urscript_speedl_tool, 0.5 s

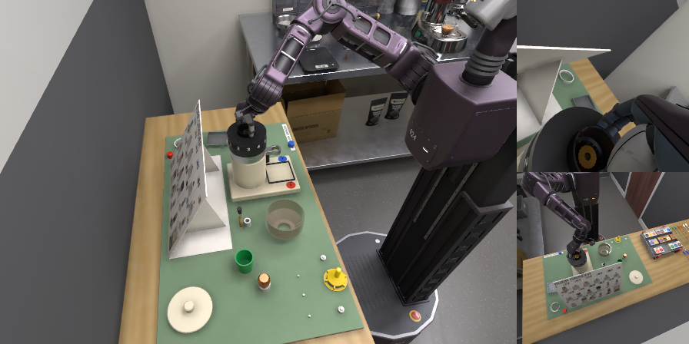R -50 603 754, 0 100 0, -51 -1 86, 53, tips 15 6 105, 20 72 105, 5 72 106, -8 36 47, -19 35 43. Base. Camera 1665, -2 73 69, 100 2 0

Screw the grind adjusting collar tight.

speedl(in_tool([-0.001, -0.002, 0.003, 0.01, 0.00, -1.60]), a=5)
rq_move(60)
set_thumb([-0.001, -0.024, 0.001])
set_index([0.001, 0.017, 0.000])
set_middle([-0.001, 0.018, 0.001])
set_ring([0.000, 0.000, 0.000])
set_little([0.000, 0.000, 0.000])
set_base([0.000, 0.000, 0.000])
